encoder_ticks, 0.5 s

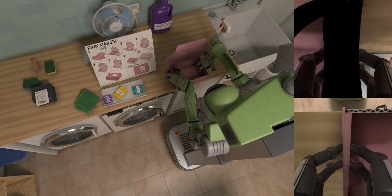R joints -19 -32 88 54 48 -133 -22, 446 -76 933, 7 0 -100, 0 100 0, 3, tips 18 -5 143, 18 13 144, -18 13 143, -18 -6 143. L joints -10 -53 56 101 10 -62 -64, 484 150 933, 77 -4 -64, 4 100 0, 13, tips 18 17 145, 18 -12 143, -18 -11 143, -18 16 144. Torso joints 740. Base. Camera -34 549 2021, 34 -14 -93, -34 -94 2
1828,1678,3046,2661,2591,532,1796,3,18,-5,143,18,13,144,-18,13,143,-18,-6,143,1932,1441,2684,3192,2157,1340,1322,13,18,17,145,18,-12,143,-18,-11,143,-18,16,144,740,0,0,2048

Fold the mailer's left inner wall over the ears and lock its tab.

1827,1677,3046,2663,2591,534,1797,0,19,14,132,18,-17,126,-18,-19,124,-17,27,120,1924,1436,2696,3201,2157,1319,1337,15,18,18,145,18,-13,142,-18,-13,143,-18,17,144,740,0,0,2048
